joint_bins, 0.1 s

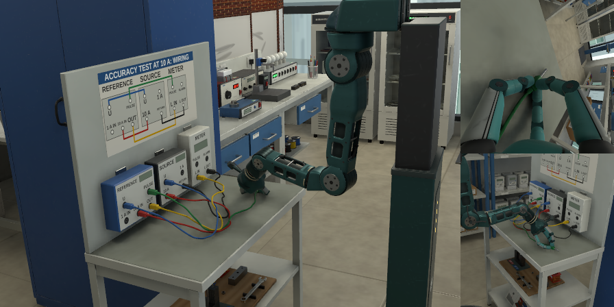R joints 12 -2 103 -12 -58 113, 454 -208 818, 15 -79 -60, -80 -46 40, 7, tips 0 -15 151, 5 3 146, -13 7 150. Torso joints 676. Base. Camera -275 1485 1535, 42 -86 -30, -90 -43 -5

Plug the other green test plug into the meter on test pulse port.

128 128 128 128 128 128 12 128 126 130 131 130 132 126 129 131 128 128 128 128
